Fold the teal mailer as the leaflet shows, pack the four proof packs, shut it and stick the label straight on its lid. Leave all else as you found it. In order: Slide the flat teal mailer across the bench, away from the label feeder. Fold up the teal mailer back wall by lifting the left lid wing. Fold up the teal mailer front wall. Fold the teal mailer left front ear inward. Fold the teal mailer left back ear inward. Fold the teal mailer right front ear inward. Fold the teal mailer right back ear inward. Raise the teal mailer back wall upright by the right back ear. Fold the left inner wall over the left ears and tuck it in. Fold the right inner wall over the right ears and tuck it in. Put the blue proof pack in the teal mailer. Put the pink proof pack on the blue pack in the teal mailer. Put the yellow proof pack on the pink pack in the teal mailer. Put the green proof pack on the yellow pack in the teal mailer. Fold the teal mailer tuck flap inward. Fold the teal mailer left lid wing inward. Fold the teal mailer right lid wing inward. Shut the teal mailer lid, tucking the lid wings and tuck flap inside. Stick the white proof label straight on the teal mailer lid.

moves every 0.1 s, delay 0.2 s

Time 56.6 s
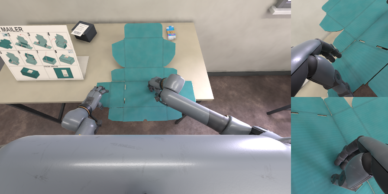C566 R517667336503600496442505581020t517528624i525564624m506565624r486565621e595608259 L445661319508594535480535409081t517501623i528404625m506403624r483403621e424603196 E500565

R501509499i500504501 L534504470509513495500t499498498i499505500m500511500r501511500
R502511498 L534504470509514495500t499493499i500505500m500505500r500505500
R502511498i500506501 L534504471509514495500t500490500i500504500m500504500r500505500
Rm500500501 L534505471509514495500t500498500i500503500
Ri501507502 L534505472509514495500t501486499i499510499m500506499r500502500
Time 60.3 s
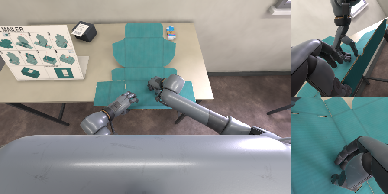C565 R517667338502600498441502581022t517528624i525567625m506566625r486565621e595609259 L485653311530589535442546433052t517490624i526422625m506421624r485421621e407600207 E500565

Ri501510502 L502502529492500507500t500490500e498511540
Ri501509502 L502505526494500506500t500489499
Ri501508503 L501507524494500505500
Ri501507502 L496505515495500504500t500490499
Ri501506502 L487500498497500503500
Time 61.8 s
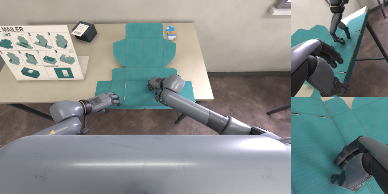C565 R517667338501600498442502581021t517528624i525567625m506565625r486565621e595609259 L461649303516598514425522438046t516484623i526422625m506421624r485421621e381573222 E500565

Ri500502501
L500501501500500500500
Ri500501501 L500501501
Rm500501500
Ri500501501
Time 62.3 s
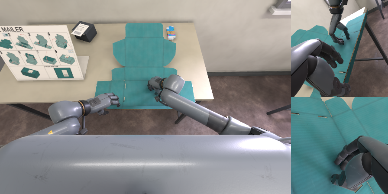C566 R516667338501600498442502581021t517528624i525567625m506564625r486565621e595609259 L461649302517598514424522438047t517485623i526422625m506421624r485421621e380571222 E500565

Ri500500501 L500502502
L501512504500501500500
L502522506
L502526508500501500500
Ri500499500 L502524509500501500500
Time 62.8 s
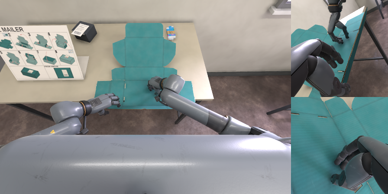C565 R516667338501600498442502581021t517528624i525566625m506565625r486565621e595609259 L461652303517598514424521439047t517485623i526422625m506421624r485421621e380572223 E500565

L502511514500501500500
L503496519
L503488524498500502500
L503487528497499503500
Ri500499500 L506488529498496503500
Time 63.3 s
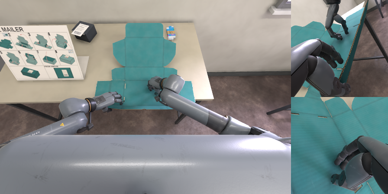C566 R516667338501600498442502581021t517528624i525566625m506565625r486565621e595609259 L462658310517598513423521440048t517486623i526422625m506421624r485421621e382579229 E500565

L510489528499494501500
L516490523500493500500
L521491518500492500500
L524493511500492500500t500498500
Ri500499501 L526495505500493500500
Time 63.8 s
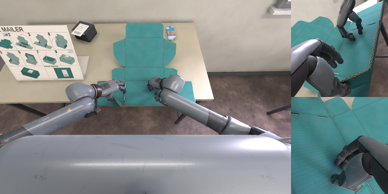C566 R516667338501600498442502581020t517528624i525565624m506565625r486565621e595609259 L468652323513599511428517433049t517487623i526422625m506421624r485421621e385586238 E500565

L527498497t500497500
L528501491t501496501
L526505487
L523508484
L517510484500499500500
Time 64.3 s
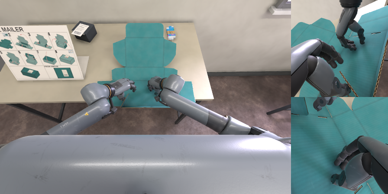C566 R516667338501600498442502581020t517528624i525564625m506565625r486565621e595609259 L482651323512599512434517427048t516486624i526421625m506421624r485421621e396600237 E500565

L513511485
L509511487500500500500
L506510489t501500499
L503506494
Ri500501500 L500502500t501501499
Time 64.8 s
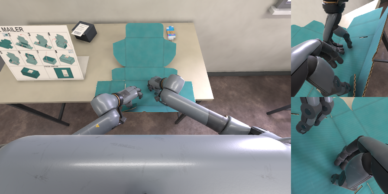C566 R516667338501600498442502581020t517528624i525564625m506565625r486565621e595609259 L489656315512599513434517427046t517484624i526421625m506421624r485421621e403606230 E500565

L493495510
L485489519t501502500
L481486523
L480487523t500502500
L477492517500496500500
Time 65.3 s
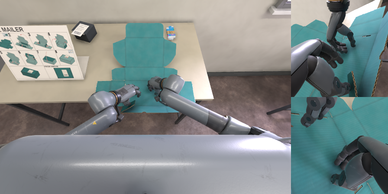C566 R516667338501600498441502581020t517528624i525565624m506565624r486565621e595609259 L485653318512599513434517427046t518484623i526422625m506421624r485421621e401605231 E500565

L472498511500493500500
L470501507500492500500t499500500
L471500508500493500500
L480491509500495500500
L490481511
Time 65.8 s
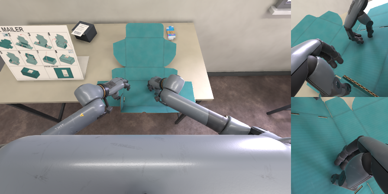C565 R516667338501600498441502581020t517528624i525565624m506565624r486565621e595609259 L471651325511598514441517421048t517486623i526421625m506421624r485421621e395599233 E500565

L496475512
L495477514
Ri500501501 L488490526499498501500
L483503536498495501500
Ri500501501 L488505527
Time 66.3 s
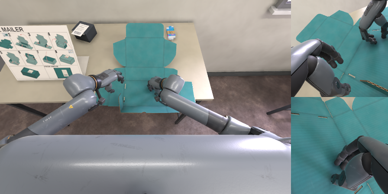C565 R516667338501600498441502581020t517528624i525565624m506565624r486565621e595609259 L465641332510598514444517419048t517486623i526422625m506421624r485421621e390594236 E500565

L496502511
hold
Ri500503501
hold
hold
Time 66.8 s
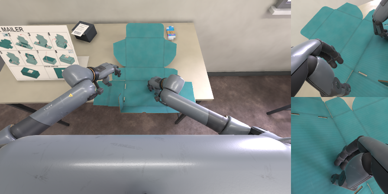C565 R516667338501600498441502581020t517528624i525564625m506565625r486565621e595609259 L461642340509599513447516417048t517486623i526421625m506421624r485421621e390594243 E500565

Ri500503501 L500502501
L501502500
hold
hold
hold
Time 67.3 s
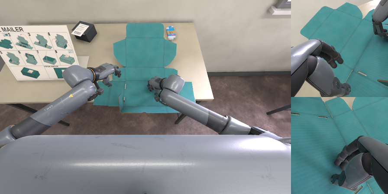C565 R516667337501600498441502581020t517528624i525564624m506565624r486565621e595609259 L461642340509599513447516417048t517486623i526421625m506421624r485421621e390594243 E500565

L491505520499497501500
L481509539499495501500
Ri500503501 L477511548498494501500
L477511547498494501500
L478510546499494501500
L480512543499495501500
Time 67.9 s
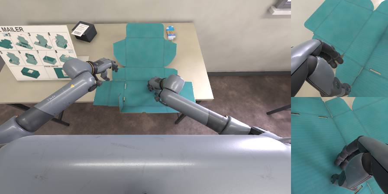C565 R516667337501600498441502581020t517528624i525565624m506565624r486565621e595609259 L455645353507599511452513414048t517486623i526421625m506421624r485421621e392595251 E500565

L488520529499497501500
L497529513
L501534504
Rm500501501 L502531502
Ri500504502 L502518497501500500500
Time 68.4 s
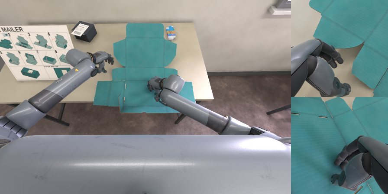C566 R516667337501600498441502581020t517528624i525564624m506565624r486565621e595609258 L447655370505599509458510410048t517486623i526421625m506421624r485421621e398597263 E500565

L501503491
L500495487
L500494486
L502493487
L503492487501500500500
